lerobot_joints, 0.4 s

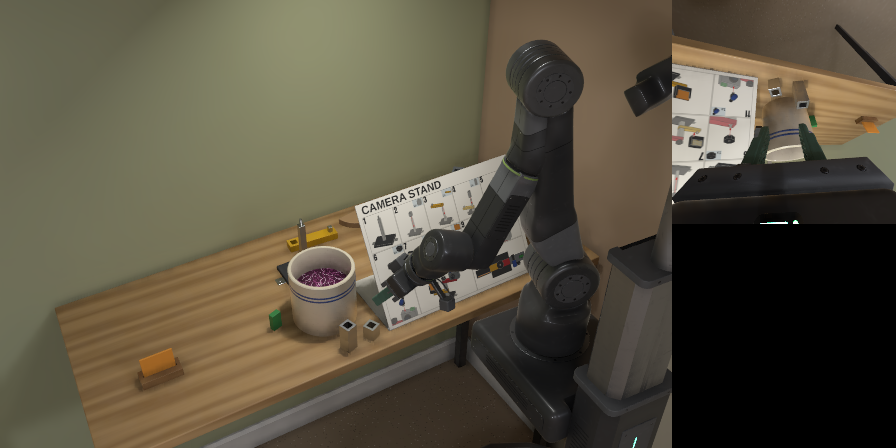R joints -75 18 138 -101 26 -34, 229 305 166, 53 30 -79, -42 90 6, 41. Torso joints 515. Base. Camera -785 801 1191, 75 -29 -60, -39 -92 -5
{"j1.pos": -74.7, "j2.pos": 18.4, "j3.pos": 138.4, "j4.pos": -100.9, "j5.pos": 25.9, "j6.pos": -33.7, "grip.pos": 37, "t1.pos": 515.4, "forward.pos": 0.0, "left.pos": 0.0, "turn_left.pos": 0.0}

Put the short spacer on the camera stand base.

{"j1.pos": -61.2, "j2.pos": 32.6, "j3.pos": 135.8, "j4.pos": -134.2, "j5.pos": 20.9, "j6.pos": -16.1, "grip.pos": 37, "t1.pos": 515.5, "forward.pos": 0.1, "left.pos": -0.1, "turn_left.pos": 0.0}
